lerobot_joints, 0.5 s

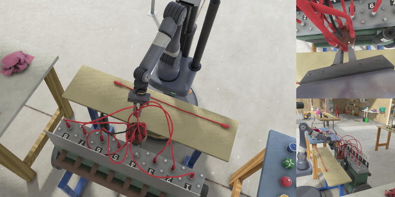R joints 10 11 105 23 33 -38, 509 -30 138, 56 12 -82, 21 -98 0, 17. Torso joints 375. Base. Camera 1100 217 1419, -47 -15 -87, -37 93 4
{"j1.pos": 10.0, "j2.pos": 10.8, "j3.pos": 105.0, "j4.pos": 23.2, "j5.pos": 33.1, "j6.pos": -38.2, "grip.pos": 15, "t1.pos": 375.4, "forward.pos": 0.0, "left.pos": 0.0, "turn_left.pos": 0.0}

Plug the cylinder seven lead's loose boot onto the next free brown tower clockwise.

{"j1.pos": 12.5, "j2.pos": 15.0, "j3.pos": 103.5, "j4.pos": 35.2, "j5.pos": 29.9, "j6.pos": -53.1, "grip.pos": 0, "t1.pos": 375.4, "forward.pos": -0.1, "left.pos": 0.1, "turn_left.pos": 0.0}
